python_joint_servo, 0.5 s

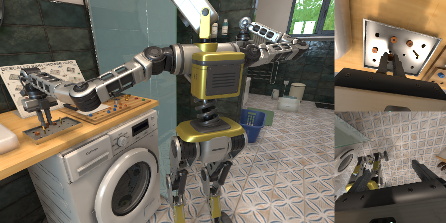R joints 149 88 -110 134 -60 116 -128, 241 -329 1130, 0 0 -100, 0 -100 0, 110. L joints -51 57 75 76 66 -102 -5, 123 700 934, 0 0 -100, 65 -76 0, 14. Torso joints 430. Base. Camera -689 356 1257, 90 -23 -37, -25 -97 -2
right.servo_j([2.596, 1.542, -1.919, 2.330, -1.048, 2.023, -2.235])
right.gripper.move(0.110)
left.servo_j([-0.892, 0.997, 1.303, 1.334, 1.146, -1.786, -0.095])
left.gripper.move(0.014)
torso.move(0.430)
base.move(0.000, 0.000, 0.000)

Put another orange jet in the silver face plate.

right.servo_j([2.595, 1.530, -1.919, 2.330, -1.044, 2.017, -2.227])
left.servo_j([-0.864, 0.979, 1.232, 1.311, 1.138, -1.726, -0.097])
left.gripper.move(0.000)
